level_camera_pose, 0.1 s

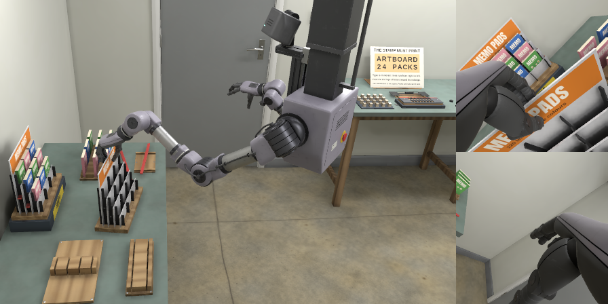R 112 894 2084, -35 80 48, -83 -51 25, 96, tips 15 -12 123, 26 105 124, 5 106 125, -16 106 122, -40 102 103. L -413 951 1559, -11 99 1, 98 11 -14, 15, tips 15 -32 124, 22 -62 125, 5 -61 126, -12 -62 122, -31 -62 110. Base. Camera 1189, 3 50 87, 100 -6 0
R528724771465580548417449525096t500500500i500500500m500500500r500500500l500500500 L397738640489599501598511486015t500500500i500500500m500500500r500500500l500500500 B500500500

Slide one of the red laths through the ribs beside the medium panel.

R528723771465580548417449525090t500507501i499493501m500493500r501493500l501495503 L397737640489599501598511486015t500499500i500499500m500500499
